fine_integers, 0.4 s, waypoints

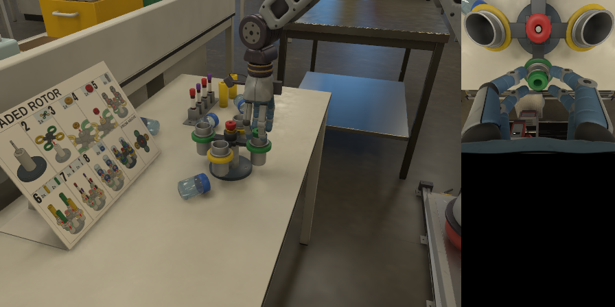R 800 -168 135, -2 1 -100, 0 -100 -1, 35, tips 19 -25 147, 18 25 147, -18 25 147, -18 -25 147. Base. Camera 598 687 601, 26 -81 -52, -95 -31 0
80027,-16753,13470,-31298,31,357,3467,1851,-2519,14675,1842,2548,14660,-1842,2522,14663,-1842,-2498,14669,0,0,0

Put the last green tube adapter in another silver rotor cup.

80301,-17922,15830,-31299,32,356,3268,1850,-2395,14664,1842,2415,14647,-1842,2413,14659,-1842,-2494,14698,1,12,0
